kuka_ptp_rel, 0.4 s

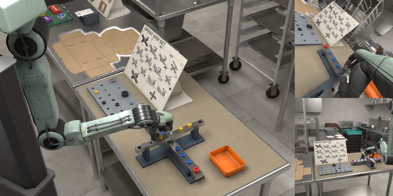R joints 55 -6 111 32 -78 -51, 412 -261 106, 7 -1 -100, 100 -6 7, 8, tips 20 36 128, 26 73 130, 8 54 76, -13 52 67. Torso joints 829. Base. Camera -636 -864 1265, 66 42 -62, 50 -86 -4

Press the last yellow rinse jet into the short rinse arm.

PTP_REL {A1 -15.50, A2 -2.07, A3 3.59, A4 -7.96, A5 5.49, A6 14.47}
GRIP(9.3)
SET_thumb({thumb_x 1.9, thumb_y 0.9, thumb_z 0.4})
SET_index({index_x -0.7, index_y 1.9, index_z -0.1})
SET_middle({middle_x 0.0, middle_y -0.4, middle_z 11.2})
SET_ring({ring_x 0.1, ring_y -3.2, ring_z 10.8})
